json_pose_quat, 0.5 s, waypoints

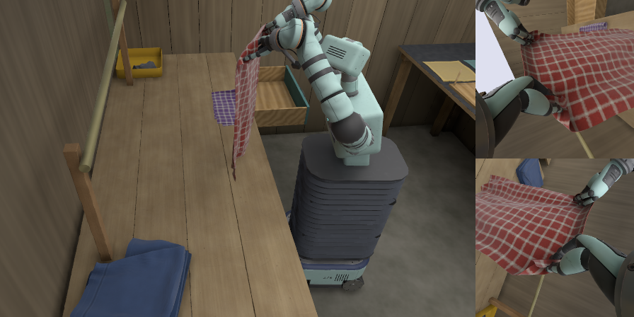R 413 -43 1373, 62 -50 -61, 63 78 0, 0, tips 10 35 105, 18 39 104, 3 42 107. L 490 183 1372, 79 4 -61, -5 100 0, 0, tips 11 -37 104, 18 -39 105, 3 -40 106. Base. Camera 541 1262 1893, -3 -75 -66, -100 0 4
{"right": {"position": [0.413, -0.043, 1.373], "rotation": [0.417, 0.298, 0.846, -0.146], "gripper": 0.000, "thumb": [0.010, 0.035, 0.105], "index": [0.018, 0.039, 0.104], "middle": [0.003, 0.042, 0.107]}, "left": {"position": [0.490, 0.183, 1.372], "rotation": [0.440, -0.025, 0.898, 0.010], "gripper": 0.000, "thumb": [0.011, -0.037, 0.104], "index": [0.018, -0.039, 0.105], "middle": [0.003, -0.040, 0.106]}, "base": [0.000, 0.000, 0.000]}

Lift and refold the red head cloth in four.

{"right": {"position": [0.413, -0.044, 1.373], "thumb": [0.018, 0.074, 0.080], "index": [0.015, 0.016, 0.090], "middle": [0.005, 0.025, 0.097]}, "left": {"position": [0.490, 0.183, 1.371], "rotation": [0.440, -0.025, 0.898, 0.009], "thumb": [0.019, -0.074, 0.081], "index": [0.014, -0.016, 0.090], "middle": [0.005, -0.025, 0.096]}}
